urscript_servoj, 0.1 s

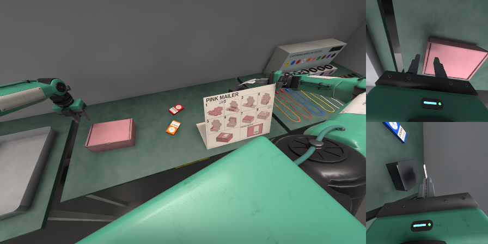R joints 60 89 -94 56 12 50 -14, 526 -812 190, 87 28 -40, 40 6 91, 0. L joints 97 21 -124 58 114 -68 12, 756 222 151, -1 0 -100, -31 -95 0, 37. Torso joints 678. Base. Head -29 52. Camera 122 -39 682, 54 -30 -79, -48 -88 0
servoj([1.0485, 1.5567, -1.6400, 0.9826, 0.2060, 0.8679, -0.2432]) # right
rq_move(254) # right
servoj([1.6966, 0.3741, -2.1658, 1.0165, 1.9916, -1.1906, 0.2080]) # left
rq_move(168) # left
set_torso([0.678])
set_base([0.000, 0.000, 0.0000])
set_head([-0.5008, 0.8998])

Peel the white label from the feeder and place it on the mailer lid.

servoj([1.0476, 1.5589, -1.6401, 0.9845, 0.2076, 0.8689, -0.2449]) # right
rq_move(255) # right
set_base([0.000, 0.000, -0.0001])
